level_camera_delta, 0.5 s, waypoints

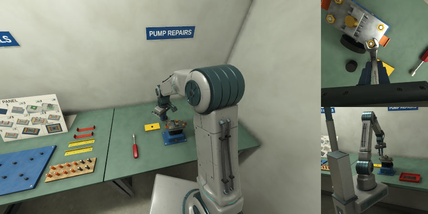R 18 553 480, 1 100 0, -66 0 -75, 13. Base. Head 11 43. Camera 725, 0 68 73, 100 0 0

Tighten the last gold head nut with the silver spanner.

R507499506500522500487 B500500501 E499500
